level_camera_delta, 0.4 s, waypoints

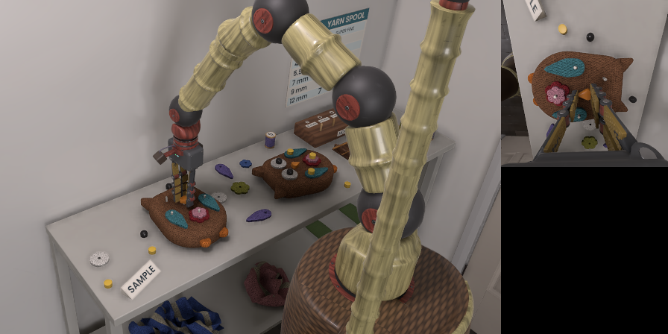R -108 997 1209, 0 100 0, -68 0 73, 26. Base. Camera 1085, 4 59 81, 100 -7 0

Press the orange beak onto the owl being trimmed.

R500508500500500500474 B500500500
